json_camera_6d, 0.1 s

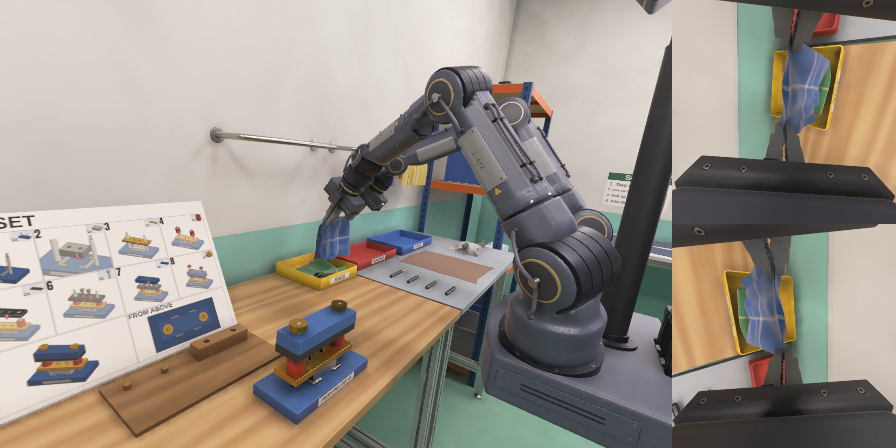R 46 -27 1112, -59 69 42, -60 -72 35, 3. L -22 -13 1021, -47 68 56, 60 71 -36, 3. Base. Camera 406, 9 -97 -20
{"right": {"position": [0.046, -0.027, 1.112], "rotation": [-0.546, 0.043, -0.837, -0.597, -0.720, 0.352], "gripper": 0.003}, "left": {"position": [-0.022, -0.013, 1.021], "rotation": [0.643, -0.170, 0.746, 0.603, 0.713, -0.358], "gripper": 0.003}, "base": [0.000, 0.000, 0.000]}

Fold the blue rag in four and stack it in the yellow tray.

{"right": {"position": [0.032, -0.032, 1.128], "rotation": [-0.550, 0.053, -0.834, -0.555, -0.768, 0.318], "gripper": 0.000}, "left": {"position": [-0.037, -0.017, 1.034], "rotation": [0.647, -0.160, 0.746, 0.561, 0.762, -0.323], "gripper": 0.002}, "base": [0.000, 0.000, 0.000]}
